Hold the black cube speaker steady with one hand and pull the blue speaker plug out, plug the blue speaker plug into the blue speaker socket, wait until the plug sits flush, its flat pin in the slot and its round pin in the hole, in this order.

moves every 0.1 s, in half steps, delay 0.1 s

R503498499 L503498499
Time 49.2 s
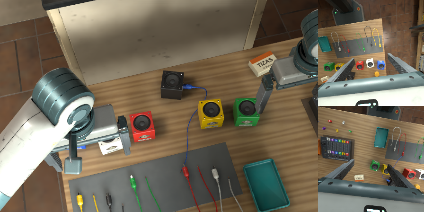C564 R569723353500600500403500475128e647691350 L463708315500600500403500476128e413678258

R499502502502498501500 L505502504500498500500
R494506506504494501500e500494500 L509508512500494500500e507496511
R482518515508484503500e502482501 L519520530498484499500e514488526
R469528527511474504500e504468501 L530534553496474499500e520478539
R456542540516464508500e501464503 L543550577494464498500e529472557
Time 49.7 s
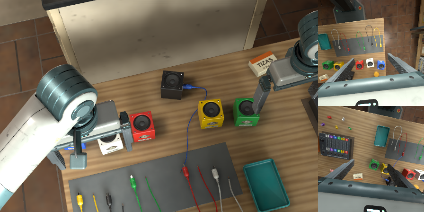C564 R567725355499600503405500470128e647690350 L464710318501600499404500471128e413677259

R446552551520458509460e497474501 L551562595494458498460e538460567
R438556554523452512460e493498502 L554568604496452499460e546470578
R434558555522450514460e489524500 L555570609497450497464e556490588
R432558554521450518460e490544499 L557570609497448497500
R432558554521450518471e492550497 L556572611498450495500
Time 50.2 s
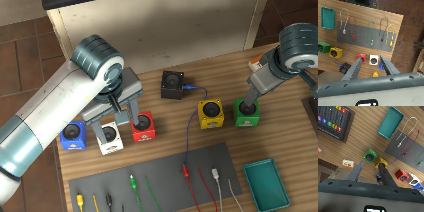C564 R555736365489598515419500441048e645686350 L474724339503600495419499442071e421671273

R430558554520450520500e495550496 L558572612498450495500
R431558552520450522500e496556494 L558574610498450495500
R429558551517450523500e494556494 L558572610498448495500
R429558549515450524500e490560492 L558572610499448496500
R428558549513450524500 L558572612500448494500
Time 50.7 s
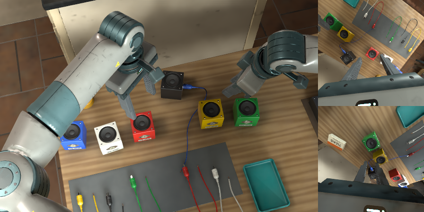C564 R540749377469593519446500416030e644697350 L486740363509599493446499416071e436677292

R428558547512450526500 L558572612500450494500
R431554544510452525500 L555570607500452494500
R437548539508456524500 L552564599502456494500
R449538531507464522500 L542550579501464496500
R463528521505474517500 L530534558503472497500
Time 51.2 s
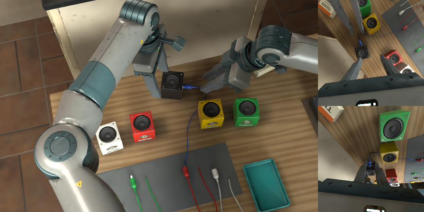C564 R525761387449585511478499402030e640708348 L497755386516599495478499402071e455686307

R479514512505484510500 L518520532
L510508514503492499500
R496498501
L501498498
hold
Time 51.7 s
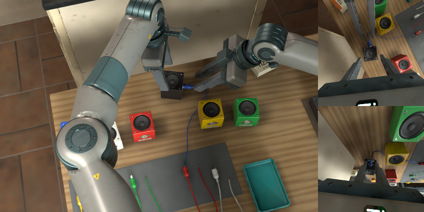C564 R522764389443582507488500401030e637712347 L500758392517598497488499401071e464689311

hold
hold
R501498496
R502496494 L502496494
hold
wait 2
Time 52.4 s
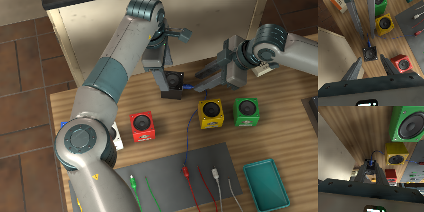C564 R522764389443582508488500401030e637712347 L500758391517598498488500401071e463689311

hold
R499500497 L501502498
R494504498 L501508498
R490512499498500499500 L504524499
R485518499 L507540498
R481524500 L511556498
R478526501 L511564498502500501500
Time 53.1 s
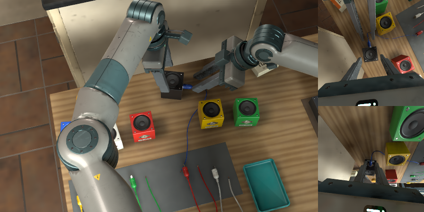C564 R520765389443582507488500401030e635713347 L501762392517598497488500401071e464690312

R478528501 L511560498
R480524501 L510552497
R483520500 L506536496
R487512500 L504522495
L501510496
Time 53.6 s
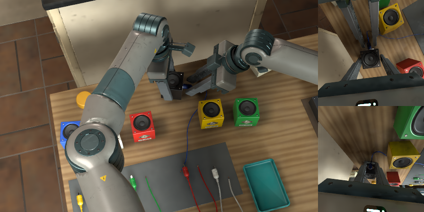C564 R516771390443582506488499401030e630716346 L503774392517599498488500401071e466697312

R499502497
hold
hold
L501498496500500500478
hold
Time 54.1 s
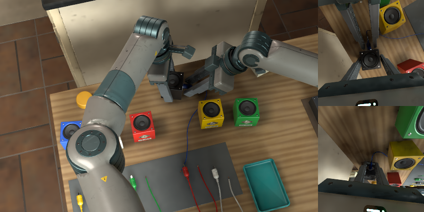C564 R515772390443582507488500401030e629717346 L503776392517599498488500401071e466698312

hold
hold
R501498498500500500470
hold
hold
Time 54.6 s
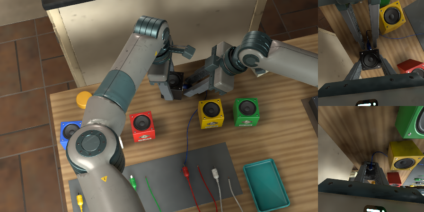C564 R515772390443582507488500401022e629717346 L503776392517599498488500401059e466698312

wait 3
R503496497
R505496498
R510496497
R514498496
R521498495
R527498495 L496498499
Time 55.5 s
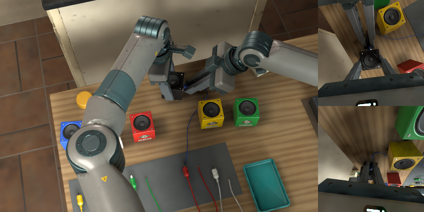C564 R516772390443582507488500401013e630717346 L504776391518598498487500401059e466698312

R529496496
R527492495
R517480495
R510466497e506480506 L501498498500500500514
R505446498e503470510 L501498498500500500512
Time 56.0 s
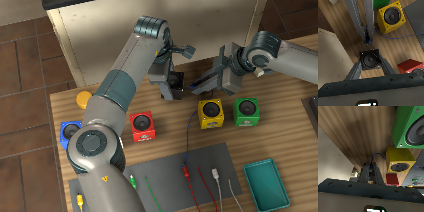C564 R520772389443582507487500401013e635717346 L503776392517599498488500401059e466698312

R503434497e500464511
R503432499e499466510 L501496496
R501442496e497472508 L499494496
R501460498e496482505 L497482497
R501476498e495490502 L494466498
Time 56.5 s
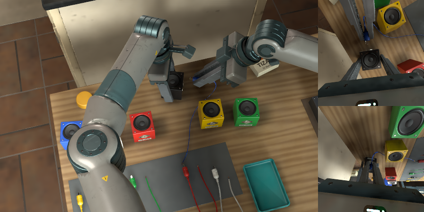C564 R521760389443582507487500401013e636710348 L503775392517599498488500401071e467698312

R501490498 L492442499
R497494497 L486424497500502500500
R486498491500502500500 L474416491500508500500
R473498486 L458422481500518500500
R452498479500504500500 L434442466500536500500
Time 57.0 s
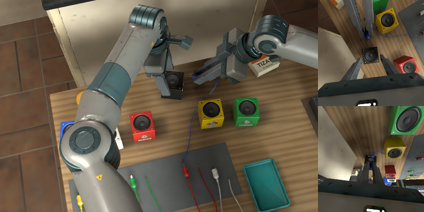C564 R521757389443582507487499401013e636708348 L501764392517599498486500401071e464692311

R437498473500504500500 L411464451500552500500
R424498469502506501500 L394484439500564500500
R418498467502506501500 L384494433498572499500
R417498464502506501500 L381498430498576499500
R419498465500506500500e425496497 L379500429498578499500
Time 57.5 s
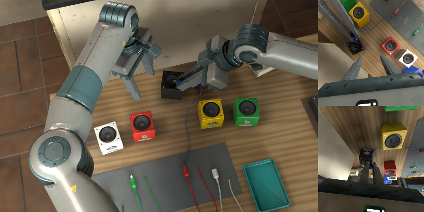C564 R508757384444582509484500401013e625709348 L482757382515599493452501413071e451688304

R423498466500506500500e427492495 L379502429500578500500
R430498471 L376502430499578502500
R441498475500504500500 L376502430499578502500
R458498481 L380500432499576502500
R479496488 L391500438499570502500
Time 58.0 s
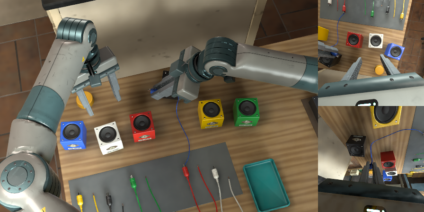C564 R491757378444582511481499402013e611708347 L456757368508599485412501453071e437687293

R492496493501502503500 L409500446499560502500
L435500462499544502500
L460498475497528501500
L481498487
hold
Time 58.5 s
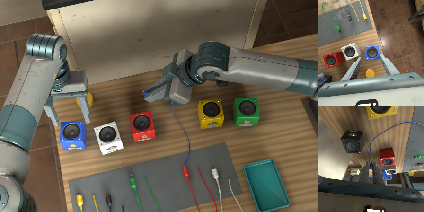C564 R488757376444582512479500402013e609708347 L437758358501599483400500492071e429686284

hold
L501498496500500500500
hold
hold
hold
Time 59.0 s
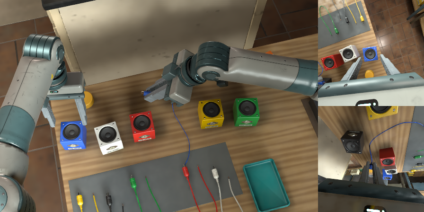C564 R488757376444582512479500402013e608708347 L436758357501598482400500494071e428686283

hold
R504498499 L504496499
L506496500
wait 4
L503504497
L501512496
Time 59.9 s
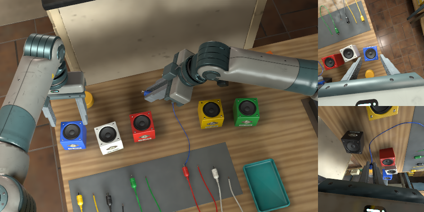C564 R488757376444582512479500402013e609708347 L436758357501598482400500494071e429686284

L503530492
L501544490
L504558489
L503564486
L504560489
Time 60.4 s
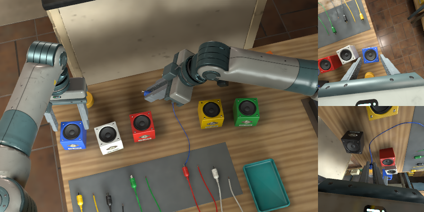C564 R488757376444582512479500402013e609708347 L436765356501598482400500494071e428690283

R505496498 L504548489
L503530492
L504516495
R503498499 L503506497
L503502497502500501477
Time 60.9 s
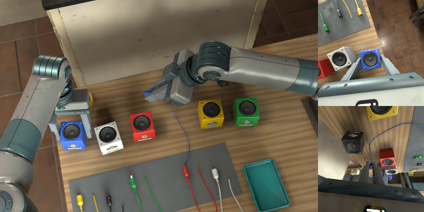C564 R488757376444582512479500402013e609708347 L436775354501598482400500494071e428695282

hold
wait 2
L503496499
L503494499
L503486499
L503468499
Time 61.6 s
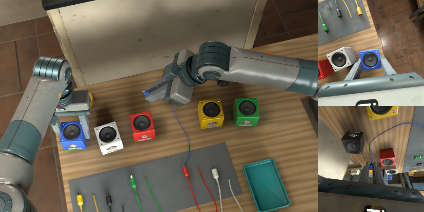C564 R488757376444582512479500402013e609708347 L436775354501599483400500494059e428695282

L503448499
L503428499
L506414500498496499500
L514418507500486500500
L524432517500472500500
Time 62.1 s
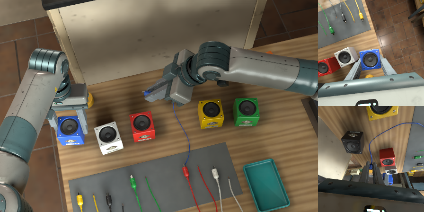C564 R488757376444582512479500402013e609708347 L437765355501599483400500494059e427690281

L537456528500456500500
L547474540498440499500e538492543
L555488547498430499500e543498547
L560492551500426500500e543500547
L562496554502424501500e541506544
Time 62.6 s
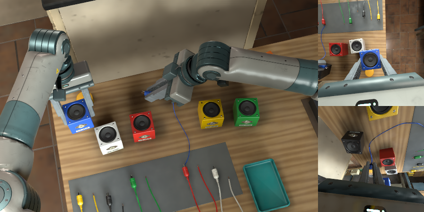C564 R488757376444582512479500402013e609708347 L444756361507598484408500462059e431686287

L562496554502424501500e541508540
L560496553502422501500e540504542
L560498553500422500500
L558500552500426500500
L551508548502432501500
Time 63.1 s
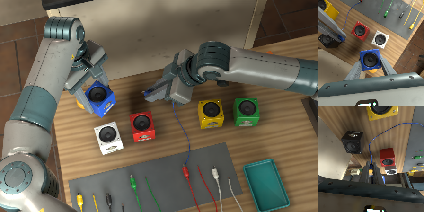C564 R488757376444582512479500402013e609708347 L456756373514599490443500418059e438687294

R498502499 L544524537502446501500
R494508500 L531542526502460501500
R485518499 L521560514501476498500
R480526501 L508572507
R478530503 L504570501
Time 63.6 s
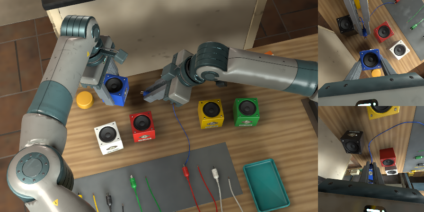C564 R487759377444582512479500402013e607709347 L464762381517599496478500402059e444690298

R478530503 L503560499
R484524503 L503540497
R487516500 L503524497
R496508501
R498502499500500500500
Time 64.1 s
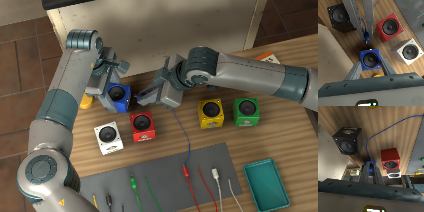C564 R482765378444582511479499402013e602712345 L464775382517598497479500402059e445697299

hold
hold
R503496497
hold
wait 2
L501496496
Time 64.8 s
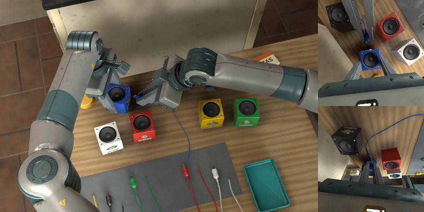C564 R482765378444582511479499402013e602712344 L464775382517598497479500402059e445697299

hold
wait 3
R503500499
R501504498
R499508497
R499510497
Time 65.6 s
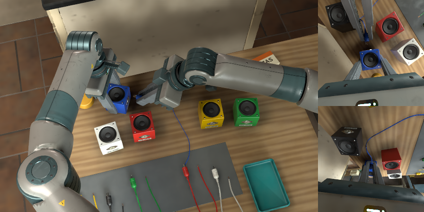C564 R482766378444582511479499402013e601712344 L464775381517598497479500402059e445697299

R499510497
R501512498
R498512499
R498512499
R498510499
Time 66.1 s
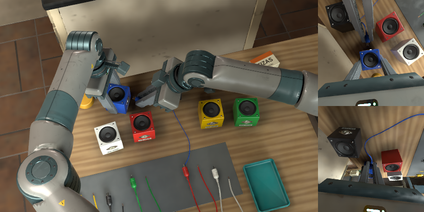C564 R481769378444582511479499402013e600714344 L464775381517598497479500402059e445697299

R498510499
R498510499
R496510501
R496508501
R492504499
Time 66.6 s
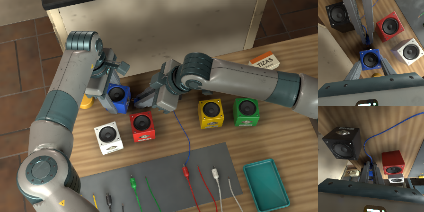C564 R480771378444582511479499402013e599715343 L464775381517598497479500402059e445697299

R490500499
R487498500
R489498502
R489498502
R489498502
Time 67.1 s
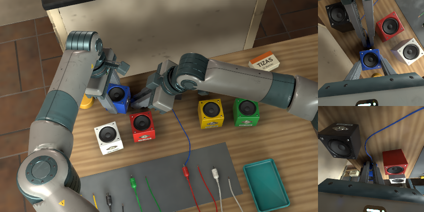C564 R477772378444582511480499402013e596716342 L464775381517598497479500402059e445697299

R487498502 L506498496500500500500
R487498502
R485498501e473490492
R487498502
R489498502
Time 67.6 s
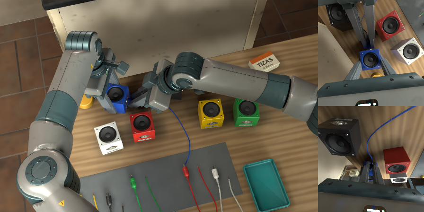C564 R475772379444582511480499402013e593715341 L463775382517599497480500402059e445697299

hold
hold
hold
R497498501
R503498499
R507498498
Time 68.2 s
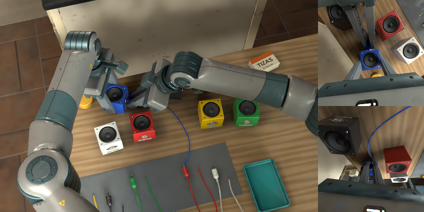C564 R474772379444582511480499402013e592714341 L463775382517599497481500402059e445697299

R510498497502500501517 L513498494500502500515
R510498497 L510498495500502500512
R510496497500500500500
R511492498 L501490498
R514484496 L499478497
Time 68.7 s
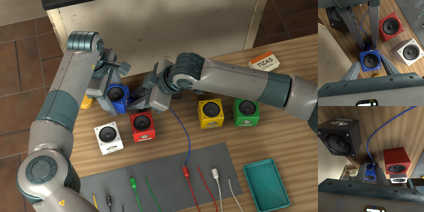C564 R476772379444582511480500402030e594714341 L464775381517599497480500402071e445697299

R524468494 L496458499
R533452491 L494438500
R545432488 L491418501
R553422489 L491404501
R553416487 L494400500
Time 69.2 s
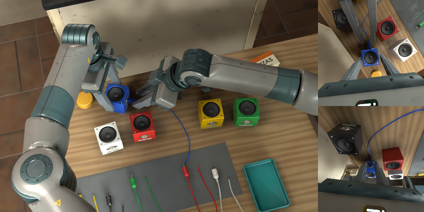C564 R481766378444582512479500402030e600712344 L463767382517599497479500402071e444692299

R549422488 L496404499
R538442490 L499420497
R525460494 L499440497
R514478496 L501464496
hold
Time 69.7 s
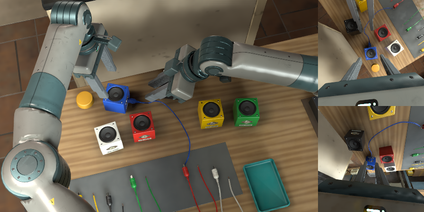C564 R489751376444582512479500402030e610706348 L461748382517599497479500402071e443683298

R503496497
hold
hold
R503498497
hold
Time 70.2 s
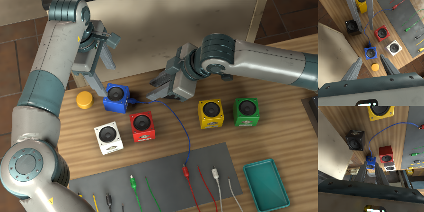C564 R490750376444582511480499402030e610705348 L461747382517599497479500402071e443682298

R503498497
hold
hold
hold
hold
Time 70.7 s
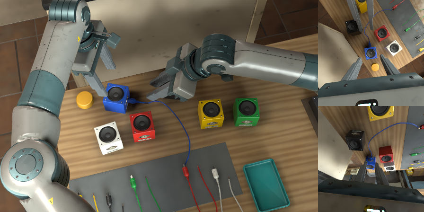C564 R490750376444582511480499402030e610705348 L461747382517599497479500402071e443682298

hold
hold
hold
hold
hold
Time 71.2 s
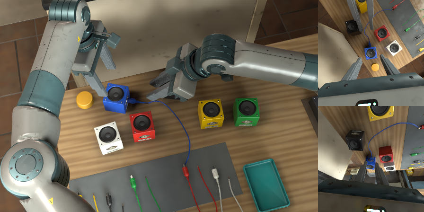C564 R490751376444582511480499402030e610705348 L461747382517599497479500402071e443682298

hold
hold
hold
hold
hold
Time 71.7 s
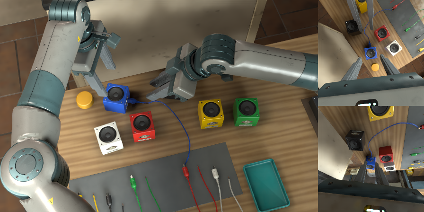C564 R490750376444582511480499402030e610705348 L461747382517599497479500402071e443682298

done
